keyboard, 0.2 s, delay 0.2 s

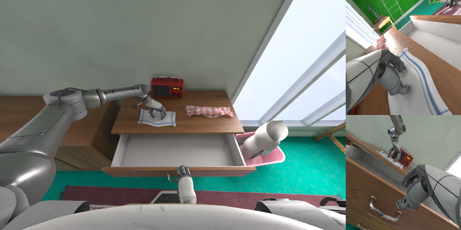R 37 664 131, -6 87 49, -2 -50 87, 50, tips 13 18 134, 25 84 135, 7 84 135, -11 85 131. L -111 654 520, 0 100 -4, -99 1 11, 50, tips 13 -18 134, 25 -84 135, 7 -84 135, -11 -85 131. Base. Head 0 50. Camera 1530, 0 77 64, 100 0 0

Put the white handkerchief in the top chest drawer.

R> d22 r16 w39 k2 x1
